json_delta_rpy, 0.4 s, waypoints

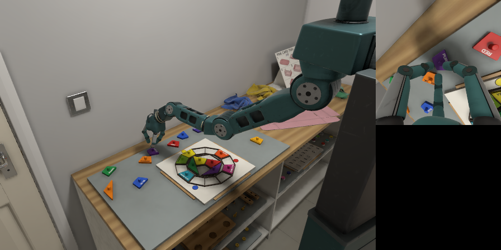R 669 298 75, 21 18 -96, -73 -62 -28, 23, tips 0 -20 153, 17 10 153, -17 10 153. Base. Camera -357 595 785, 78 -37 -51, -45 -89 -4

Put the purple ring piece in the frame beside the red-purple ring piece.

{"arm": {"position": {"x": 2.3, "y": 1.5, "z": -5.5}, "rotation": {"roll": 0.1, "pitch": -0.7, "yaw": -1.2}, "thumb": {"thumb_x": 0.0, "thumb_y": -0.1, "thumb_z": 0.0}, "index": {"index_x": 0.0, "index_y": 0.1, "index_z": 0.0}, "middle": {"middle_x": 0.0, "middle_y": 0.1, "middle_z": 0.0}}}
